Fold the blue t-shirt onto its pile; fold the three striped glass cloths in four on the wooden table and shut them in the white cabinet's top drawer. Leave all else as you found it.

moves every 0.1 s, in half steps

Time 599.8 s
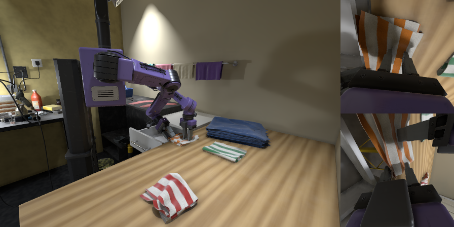C516 R504602469558561447543421456040e497513444 L528604472500600500570500428029e469520530

hold
hold
hold
R497502503500500500460
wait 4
R497506501e514508477
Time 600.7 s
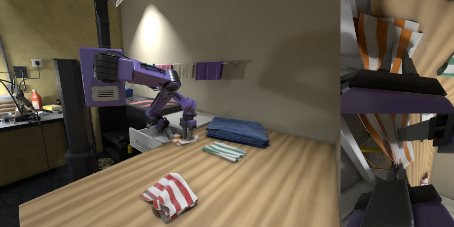C516 R504602469558562447543421456012e497513444 L528604472500600500570500428029e469520530

R497506503e513510479
hold
hold
hold
hold
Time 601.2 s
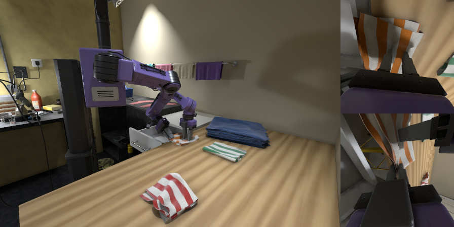C516 R503603470558561447543421456012e497514444 L528604472500600500570500428029e469520530

R497502501500500500509
hold
R497502503500500500509
R494502504
R491504508
R489504509
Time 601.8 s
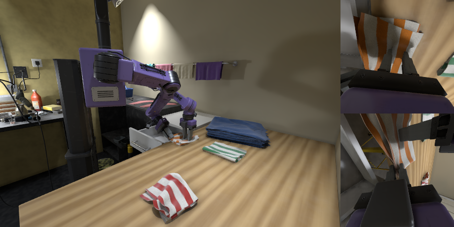C516 R503603470558562447543421456014e496514444 L528604472500600500570501428029e469520530

R488506511
R487504513
R487504513
R486504512
R488504511
